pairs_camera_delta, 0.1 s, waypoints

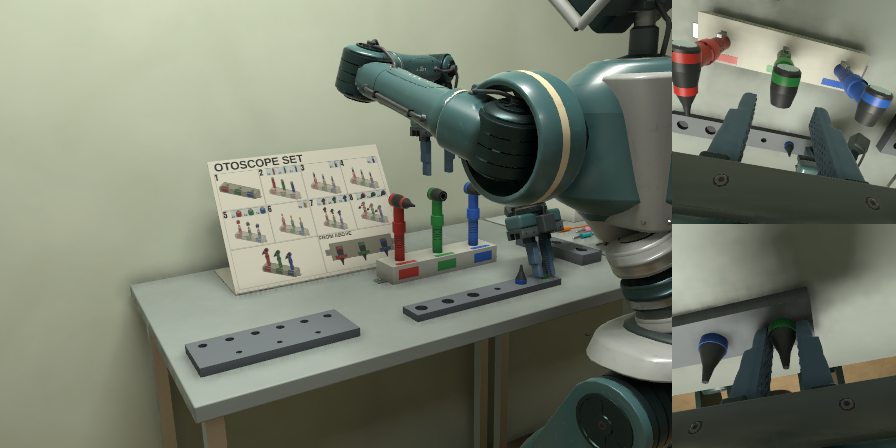R 425 96 1250, 19 98 -4, 89 -16 43, 21. L 221 -121 1322, 5 97 25, 89 -16 43, 46. Base. Camera 1248, -5 -97 -24

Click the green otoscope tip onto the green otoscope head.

R: position x=-6 y=-14 z=-4 rotation rx=+0.3 ry=-0.2 rz=-0.1 grip=-21 | L: position x=-2 y=+0 z=+0 rotation rx=-0.6 ry=+0.2 rz=-0.5 | base forward=+0 left=+0 turn_left=+0.0
